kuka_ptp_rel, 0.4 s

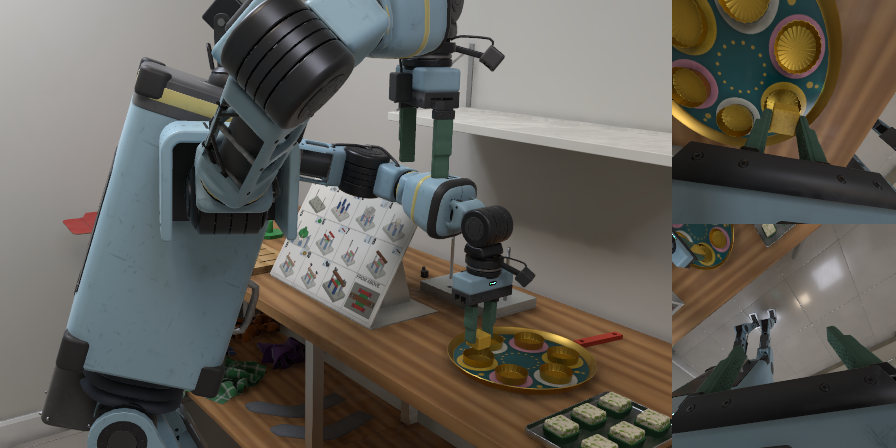R joints 16 121 40 121 -44 100 -133, 290 -320 441, 0 0 -100, 0 -100 0, 110. L joints 99 -2 -96 61 84 -80 -5, 523 -51 62, 0 0 -100, -94 -35 0, 33. Torso joints 468. Base. Camera -56 -1211 603, 24 94 -25, 97 -25 2

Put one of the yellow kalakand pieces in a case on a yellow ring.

L: PTP_REL {A1 -1.04, A2 -0.16, A3 -0.33, A4 -0.69, A5 -0.68, A6 0.78, A7 -0.34}
L: GRIP(32.5)
